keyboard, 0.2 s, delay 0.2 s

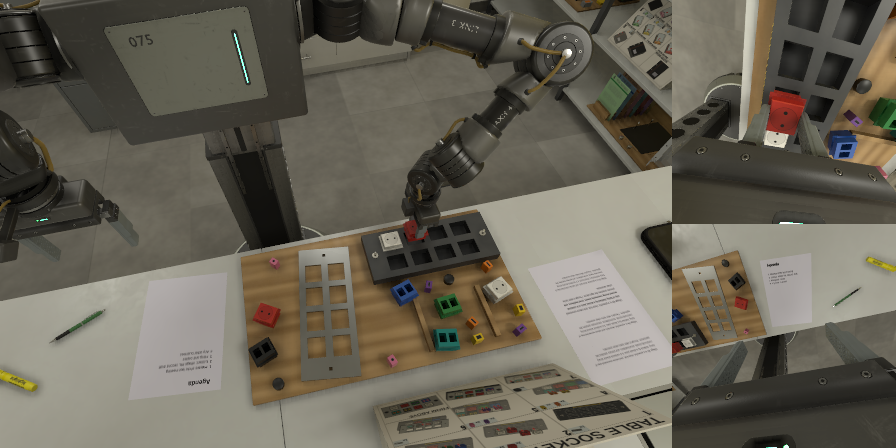R -402 506 303, 0 100 0, -98 0 -20, 110. L 168 842 538, 0 100 0, 20 0 -98, 39. Base. Camera 935, -4 84 55, 100 4 0

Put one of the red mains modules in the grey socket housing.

L> x10
